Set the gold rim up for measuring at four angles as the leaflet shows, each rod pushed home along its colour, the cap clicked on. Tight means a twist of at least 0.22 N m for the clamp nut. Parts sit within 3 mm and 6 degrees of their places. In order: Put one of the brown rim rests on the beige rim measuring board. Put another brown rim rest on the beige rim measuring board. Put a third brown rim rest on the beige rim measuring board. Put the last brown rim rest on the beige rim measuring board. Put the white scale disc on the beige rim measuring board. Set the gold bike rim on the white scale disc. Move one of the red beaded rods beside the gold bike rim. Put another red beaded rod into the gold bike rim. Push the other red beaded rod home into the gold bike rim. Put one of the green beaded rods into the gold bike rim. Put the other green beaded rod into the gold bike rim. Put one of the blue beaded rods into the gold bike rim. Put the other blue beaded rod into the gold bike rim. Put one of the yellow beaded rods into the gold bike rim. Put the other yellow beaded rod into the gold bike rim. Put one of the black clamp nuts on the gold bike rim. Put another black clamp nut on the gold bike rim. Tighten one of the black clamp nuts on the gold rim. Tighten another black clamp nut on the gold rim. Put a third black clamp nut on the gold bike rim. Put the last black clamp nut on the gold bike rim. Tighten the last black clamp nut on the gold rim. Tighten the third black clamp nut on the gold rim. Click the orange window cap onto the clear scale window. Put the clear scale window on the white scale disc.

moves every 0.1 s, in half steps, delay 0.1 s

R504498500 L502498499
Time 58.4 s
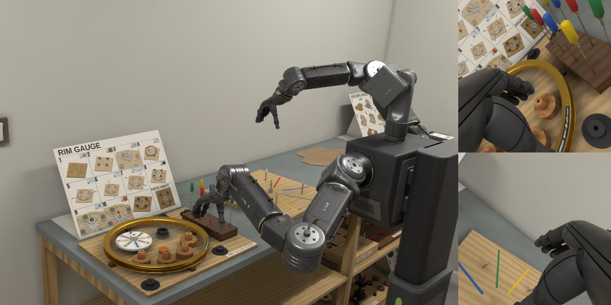C519 R541623694500600500433500575080t513490603i518589604m503590605r489590602l476588586e632574694 L496673590500600500567500425080t513510603i518411604m503410605r489410602l476412586e553650514

hold
Ri501500500r500491501l500498501
Rm501500500r500464495l502480506
Ri502500500m502500500r502447473l505455497 L504498500
Rr502458456l506449473
Rr502481463l503469461
Rl502491469
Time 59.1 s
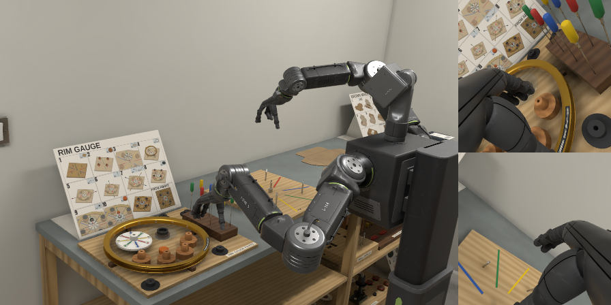C519 R541622694500600500433500575080t513490603i520589604m505590605r491536576l481541582e632574694 L496673590500600500567500425080t513510603i518411604m503410605r489410602l476412586e553650514

Rl500500489
Rr500501496l501500496
Rr500501497
Rr500500499 Li501500500r500509501l500502501
Rr500500499 Lm501500500r500536496l502520506
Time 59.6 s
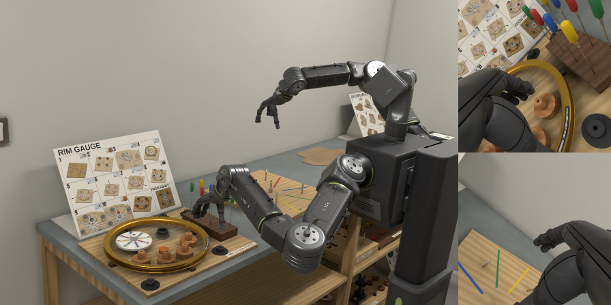C519 R541622694500600500433500575080t513489603i520589604m505590605r491534556l482532551e632574694 L496673590500600500567500425080t513510603i518411604m503410605r489410602l476412586e553650514

Li502500500m502500500r502553473l505545497
Lr502543457l506551473
Lr502519463l503531461
Ll501509472
Ll500500487
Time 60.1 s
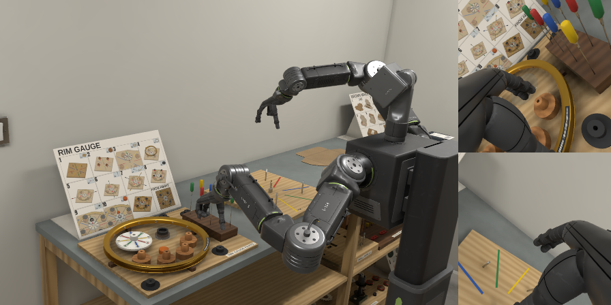C519 R541622694500600500433500575080t513489603i520589604m505590605r492534555l482532550e632574694 L496673590500600500567500425080t513510603i520411604m505410605r491467564l482468564e553650514

R502500499i500499500 Li500501500r500499496l501500495
R497524493500494500500t500506501i500491501m500494500 L503474507500508500500t500494501i500509501m500506500
R491562482500488500500t500511501i500486501m500488500 L506436519500522500500t500489501i500514501m500512500
R485598474500480500500t500512501i500487500m500488500 L506408543500536500500t500488501i500513500m500512500
R482618471500476500500t500512500i500488500m500488500e469538514 L510404567500544500500t500488500i500512500m500512500
